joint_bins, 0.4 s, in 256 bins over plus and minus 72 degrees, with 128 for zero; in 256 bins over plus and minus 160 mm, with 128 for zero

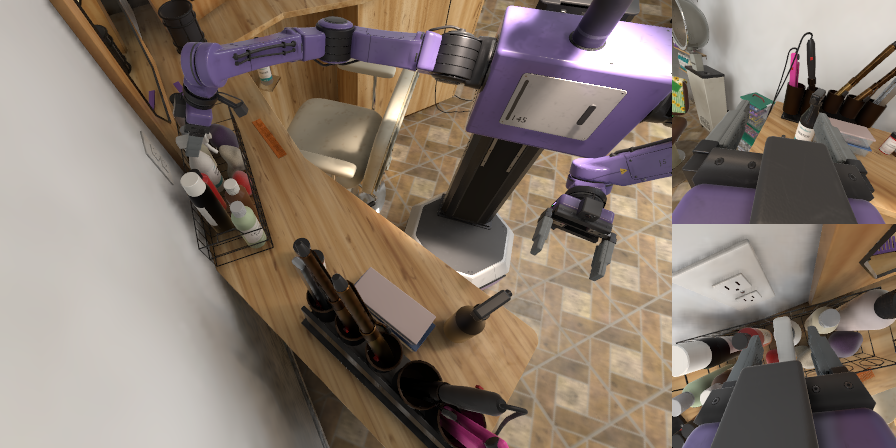R joints 134 89 67 65 -83 -99 60, 437 -783 197, 28 -42 -86, -83 -56 0, 65. L joints 140 15 42 141 -19 106 -71, 483 51 204, 98 -17 0, -17 -98 0, 94. Torso joints 742. Camera 833 -239 812, -42 -20 -89, -34 94 -5

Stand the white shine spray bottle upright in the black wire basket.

139 127 137 136 136 99 142 177 128 128 128 128 128 128 128 255 128
